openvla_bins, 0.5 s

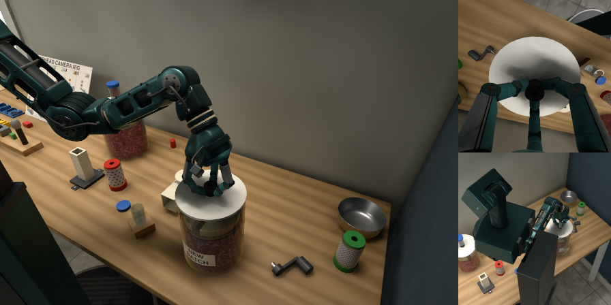R -42 80 645, 0 81 58, -77 -37 52, 24, tips 0 -20 151, 18 10 151, -18 10 151. Base. Camera 671, 0 -81 -58

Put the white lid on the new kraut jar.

128 133 132 128 128 128 43 128 114 134 146 137 138 110 138 138 128 128 128
